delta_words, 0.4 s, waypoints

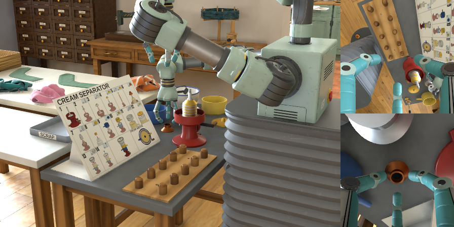R -13 630 1820, 0 100 0, -6 0 -100, 46, tips 0 -30 146, 27 16 146, -27 16 146. L -20 293 1445, 0 100 0, -95 0 30, 67, tips 0 42 146, 36 -21 146, -36 -21 147. Base. Camera 675, 0 32 95, 100 0 0

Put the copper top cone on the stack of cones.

R left 1 down 24 open 1t500500500i500500500m500500500 L open 1t500500500i500500500m500499500 B500500500
